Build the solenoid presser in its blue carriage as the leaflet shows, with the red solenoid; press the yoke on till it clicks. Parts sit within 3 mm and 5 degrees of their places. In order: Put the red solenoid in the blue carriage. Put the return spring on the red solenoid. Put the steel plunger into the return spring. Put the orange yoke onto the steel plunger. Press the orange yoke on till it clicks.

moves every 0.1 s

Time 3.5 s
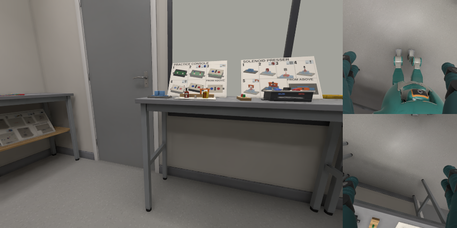C511 R564450313500600500401500489126t500425646i512574647m488574647e615427271 L462449307501600501599499512126t500575645i512426647m488426647e401414269 E493511

hold
R500497500 L500497500e500502503
R500490499e500492499 L500490499e499503508
R500482498501500500500e500483497 L500483499501500500500e500499510
R500476499e499479497 L500476498e502494509
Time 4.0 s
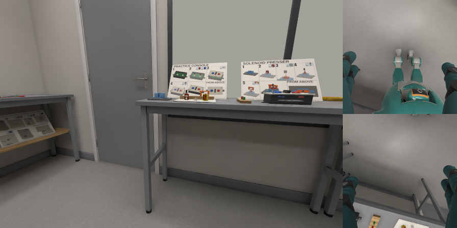C512 R564447317500600501401500487126t500425646i512574647m488574647e615426276 L461445310500600502599499514126t500575645i512426647m488426647e401417274 E493511

R500473499501500500500e498477498 L500472498501500500500e504490507
R500474499e498477498 L500474499e504487504
R500476498e499477496 L501476499e504484501
R500478499e499478497 L500478499e504483499
R500479499501500500500e499479497 L500479499e503483498
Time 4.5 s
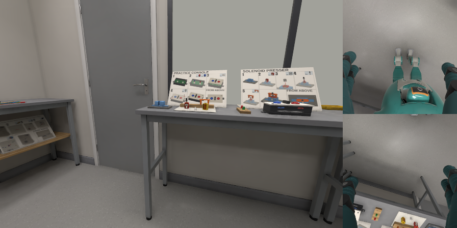C511 R567448309500600502401500488126t500425646i512574647m488574647e616428267 L464446302500600502599499513126t500575645i512426647m488426647e406425270 E493511

R500480500e499480497 L500480500501500500500e503483496
R500482500e499481497 L500482500e504484495
R500483501499500500500e498481498 L500484501e505485496
R500488503e497482497 L500489502499500500500e505486494
R500497504498500500500e498488497 L500497504498500500500e504492496
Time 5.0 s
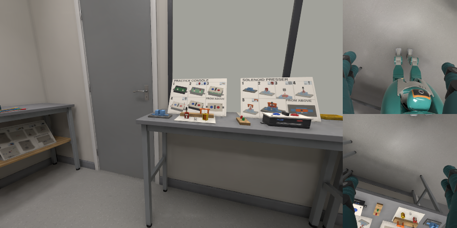C511 R569455311500600501401500488126t500425646i512574647m488574647e617433266 L467453304500600502599499512126t500575645i512426647m488426647e410431269 E493511

R499504504 L499505505498500500500
hold
hold
R501497498
hold
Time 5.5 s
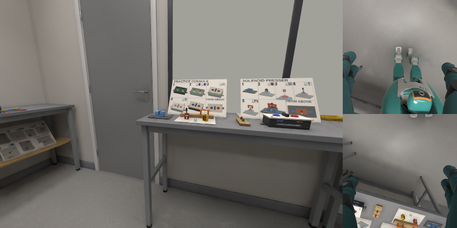C511 R567457310500600500401500488126t500425646i512574647m488574647e615433265 L464456303500600501599499513126t500575645i512426647m488426647e409433266 E493511

B501500499
B506500497
B514501494
B522501491
B529501488
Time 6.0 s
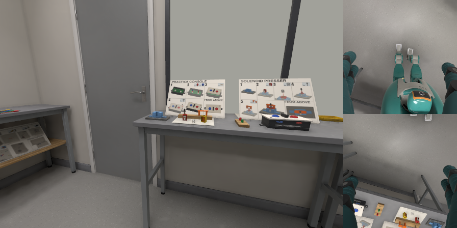C511 R569459312500600500401500488126t500425646i512574647m488574647e618435265 L467458305500600501599499513126t500575645i512426647m488426647e411435267 E493511

B536501485
B542501482
B547501479
B553501477
B558501475
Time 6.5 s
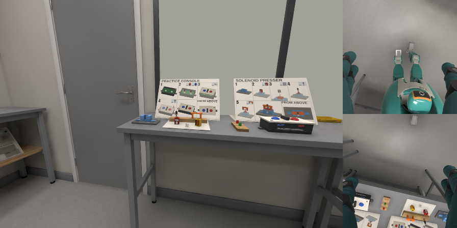C511 R568456311500600500401500490126t500425646i512574647m488574647e615432263 L465454306500600501599499511126t500575645i512426647m488426647e409431266 E493511

B562501474
B566501472
B567501471
B569501470
B570501470
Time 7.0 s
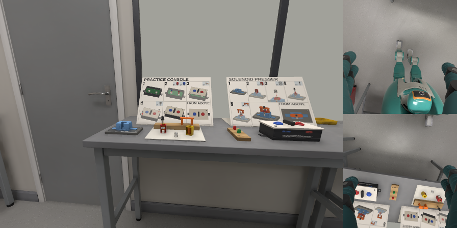C512 R568457311500600500401500487126t500425646i512574647m488574647e617433266 L465455302500600501599499514126t500575645i512426647m488426647e410432265 E493511

B570501469
B570501469
B569502470
B566502472
B563501473
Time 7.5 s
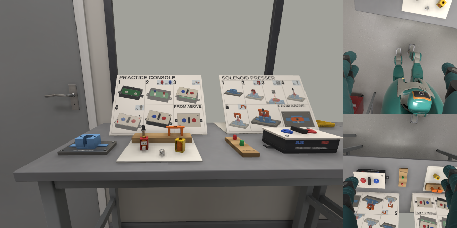C511 R567457313500600500401500489126t500425646i512574647m488574647e615433264 L464456308500600501599499511126t500575645i512426647m488426647e408433267 E493511

B558501475
B553501477
B548501479
B543501481
B536501484
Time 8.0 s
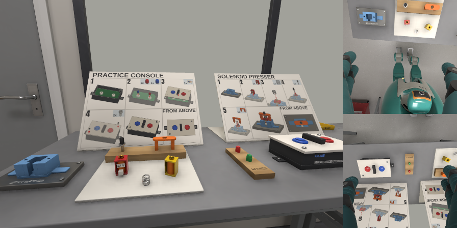C512 R570459309500600500401500489126t500425646i512574647m488574647e618435261 L467458304500600501599499511126t500575645i512426647m488426647e411435265 E493511

B530501487
B523501491
B515501494
B507500497
hold
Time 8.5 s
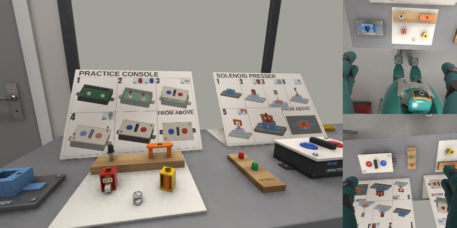C512 R567461307500600500401500489126t500425646i512574647m488574647e615437261 L464459301501600501599499512126t500575645i512426647m488426647e408436264 E493511

hold
hold
hold
hold
hold
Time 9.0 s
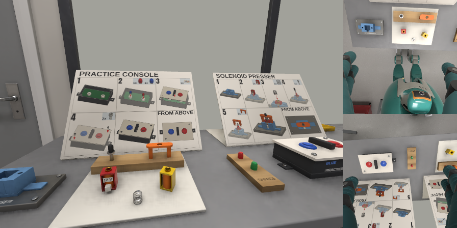C512 R567461307500600500401500489126t500425646i512574647m488574647e615437261 L464459301500600501599499512126t500575645i512426647m488426647e408436265 E493511

hold
E503503
E521517
E549539
E572557
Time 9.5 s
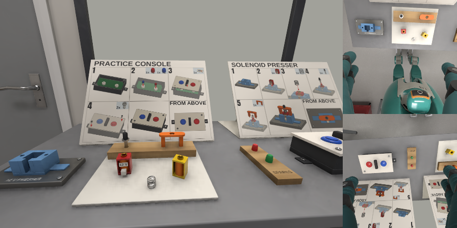C515 R574457305500600500400500496126t500425646i512574647m488574647e618434256 L471456306501600501600499505126t500575645i512426647m488426647e412433274 E500517

E577561
E558546
hold
hold
hold
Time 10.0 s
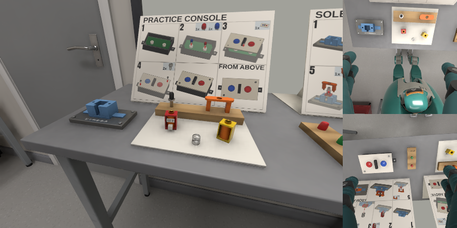C528 R594454278500600500403500525126t500425646i512574647m488574647e623430218 L496452309501600501597499476126t500575645i512426647m488426647e431429295 E514528

hold
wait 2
L501505500500505500500t500498500i500502500m500502500e499498499
L501510501500510500500t500490500i500510500m500510500e496497498
L501514501500513500500t500488500i500512500m500512500e494498498
L502519502500514500500t500489500i500511500m500511500e494500499
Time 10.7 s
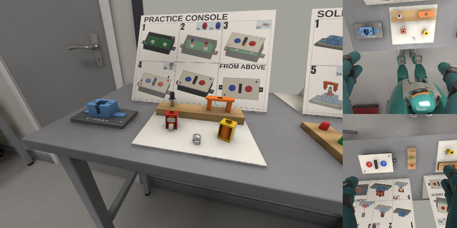C528 R594454278500600500403500525126t500425646i512574647m488574647e623430218 L497456309501600501593500463115t500567646i512435647m488435647e430429295 E514528

L502524502500514500500t500492500i500511500m500511500e493500499
L503529502499515500500t500494500i500511500m500511500e494504501
R500500500 L503529502500516500500t500494500i500511500m500511500
L503529503500516499500t500494500i500511500m500511500
L503531503500517499500t500493500i500511500m500511500
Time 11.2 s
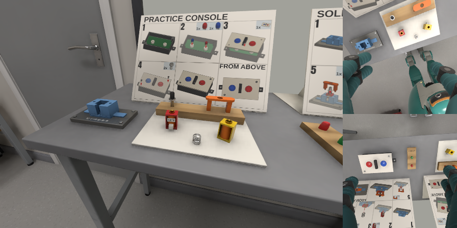C528 R594454278500600500403500525126t500425646i512574647m488574647e623430218 L498471311501600500578500438089t500556646i512450647m488450647e427433297 E514528

L503530502500517500500t500493500i500511500m500511500
L503529502500517500500t500492500i500511500m500511500
L503529502500517500500t500491500i500512500m500512500
L503530502500518500500t500491500i500511500m500511500
L503530502500518500500t500491500i500505500m500505500
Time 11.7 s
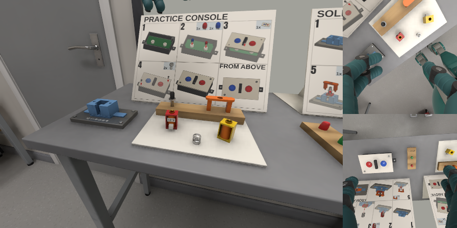C528 R594454278500600500403500525126t500425646i512574647m488574647e623430218 L500486312500600500556500417064t500546646i512465647m488465647e427442301 E514528

L503529502500517500500t500491500i500504500m500504500e500514504
L502530502500517500500t500489500e500513504
L502529502500517500500t500492498i500509498m500509498
L502531502499517500500t500497500i500501500m500501500
L502529501500517499500t500494499i500504499m500504499
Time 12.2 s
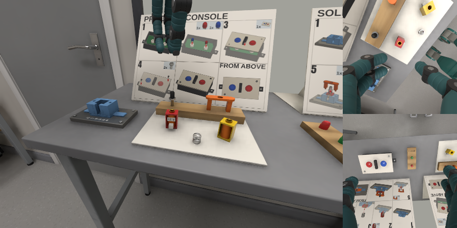C528 R594454278500600500403500525126t500425646i512574647m488574647e623430218 L501504313500600499523499403041t500532645i512474646m488474646e427451303 E514528

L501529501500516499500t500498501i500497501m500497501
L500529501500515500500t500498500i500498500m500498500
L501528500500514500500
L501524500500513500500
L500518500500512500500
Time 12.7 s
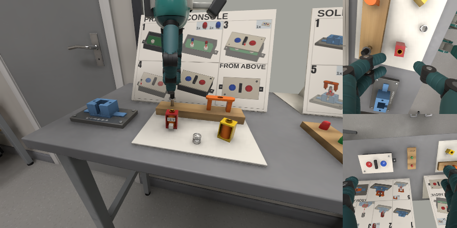C528 R594454278500600500403500525126t500425646i512574647m488574647e623430218 L502520313500600499494499400042t500530645i512471646m488471646e428460305 E514528

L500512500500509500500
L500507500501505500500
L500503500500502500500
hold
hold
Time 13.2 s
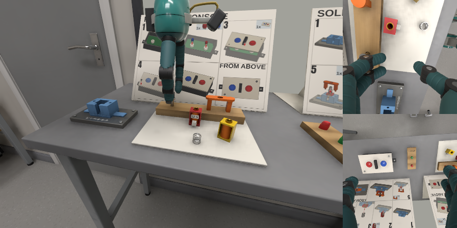C528 R594454278500600500403500525126t500425646i512574647m488574647e623430218 L502523313500600499485499401042t500530645i512471646m488471646e428462305 E514528

hold
L502500500501492500500
L504500501501484500500
L506500501500480500500
L507499502500478500500
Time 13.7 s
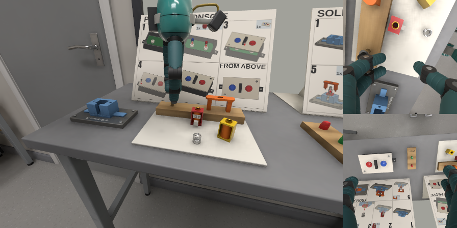C528 R594454278500600500403500525126t500425646i512574647m488574647e623430218 L504523314500600500505500400042t500530645i512471646m488471646e429462305 E514528

L509500502500476500500e509496501
L511500502500475500500
L512500502500474500500
L513502502500474500500
L513503503500473500500
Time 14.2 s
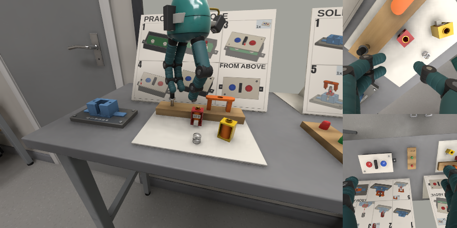C528 R594454278500600500403500525126t500425646i512574647m488574647e623430218 L509523315500600500546500411042t500530645i512471646m488471646e435461306 E514528

L512503502500473500500
L511502502501474500500
L510503502501475500500
L508503502500476500500
L506502501500477500500
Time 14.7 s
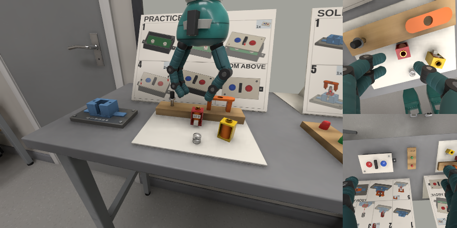C528 R594454278500600500403500525126t500425646i512574647m488574647e623430218 L515525316500600500585500448042t500530645i512471646m488471646e441462306 E514528

L505501501500479500500
L504501501500482500500
L502501500500489500500
hold
hold
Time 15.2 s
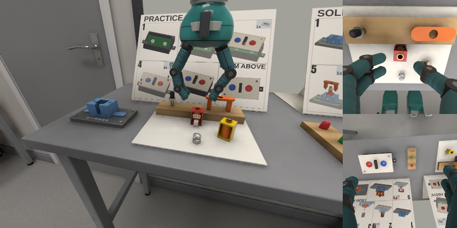C528 R594454278500600500403500525126t500425646i512574647m488574647e623430218 L517526316500600500596500472042t500530645i512471646m488471646e443462306 E514528

hold
L500505500t500499500
L500509500t500496499i500503499m500503499
L500513501t500497500i500503500m500503500
L500515501i500501500m500501500
